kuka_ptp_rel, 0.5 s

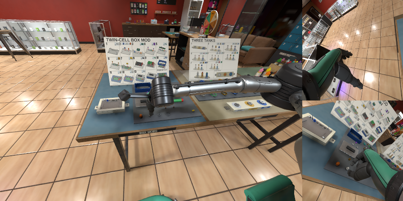R joints 104 50 -97 132 51 -88 95, 450 -114 49, 4 0 -100, 98 -19 4, 8, tips 15 31 124, 15 62 126, 7 44 75, -10 40 66, -21 39 59. L joints 110 68 -61 106 69 -112 58, 477 359 297, 0 0 -100, -85 -53 0, 96, tips 15 12 123, 21 -106 124, 4 -106 125, -13 -107 122, -28 -104 102. Torso joints 231. Base. Head -15 33. Camera 147 -23 389, 72 -21 -66, -25 -97 4

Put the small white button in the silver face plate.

R: PTP_REL {A1 -0.17, A2 0.33, A3 -0.13, A4 0.40, A5 -0.19, A6 -0.33, A7 0.42}
R: GRIP(7.7)
L: PTP_REL {A1 0.02, A2 0.04, A3 0.03, A4 0.13, A5 0.04, A6 -0.06, A7 0.07}
